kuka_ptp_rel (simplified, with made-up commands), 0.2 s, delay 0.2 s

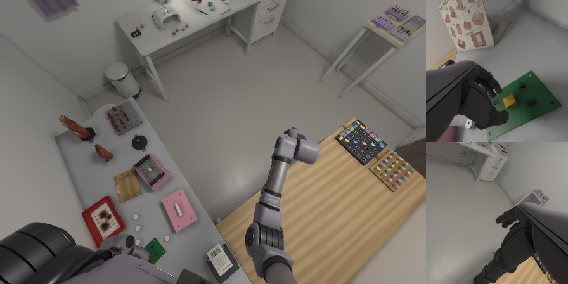R joints 20 -12 81 -12 -64 2, 597 -185 315, 0 0 -100, 100 0 0, 96, tips 15 -12 123, 26 105 124, 5 106 125, -16 106 122, -40 102 103. L joints -49 11 84 54 -58 -142, -131 251 55, 0 0 -100, 34 94 0, 35, tips 15 -22 124, 23 -72 126, 5 -72 125, -11 -40 66, -27 -38 60. Torso joints 745. Base. Camera 212 21 1052, 34 14 -93, 38 -93 0

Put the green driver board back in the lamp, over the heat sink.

R: PTP_REL {A1 -0.05, A2 0.03, A3 0.07, A4 0.02, A5 -0.03, A6 -0.02}
L: PTP_REL {A1 -0.02, A2 -0.05, A3 -0.02, A4 -0.03, A5 0.01, A6 -0.03}
L: GRIP(34.9)
